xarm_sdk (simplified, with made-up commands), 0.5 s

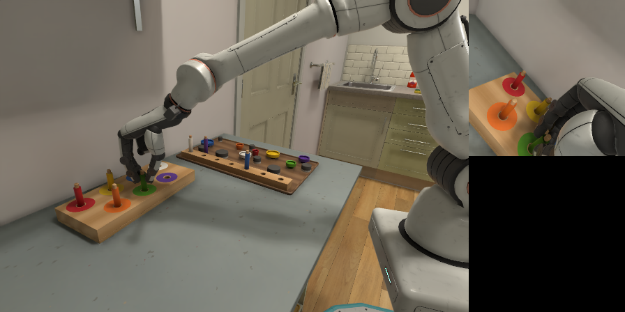R 780 77 936, 7 0 -100, 100 5 7, 6, tips 22 52 177, 34 80 178, 9 77 178, -14 61 80, -31 59 72. Base. Camera 405 593 1248, 24 -89 -39, -96 -27 3
arm.set_servo_cartesian([779.6, 77.4, 935.7, 175.8, 0.1, 92.7])
arm.set_gripper_position(36)
arm.move_thumb(21.6, 51.6, 176.9)
arm.move_index(34.4, 80.1, 178.4)
arm.move_middle(8.8, 77.2, 178.5)
arm.move_ring(-14.0, 60.8, 79.7)
arm.move_little(-30.9, 59.1, 72.3)
base.move(0.0, 0.0, 0.0)

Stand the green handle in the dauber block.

arm.set_servo_cartesian([782.6, 73.0, 937.7, 176.4, 0.1, 92.7])
arm.set_gripper_position(195)
arm.move_thumb(21.4, 39.9, 176.9)
arm.move_index(33.4, 92.6, 178.0)
arm.move_middle(8.8, 93.2, 178.3)
arm.move_ring(-14.0, 58.6, 87.9)
arm.move_little(-30.5, 56.8, 78.6)
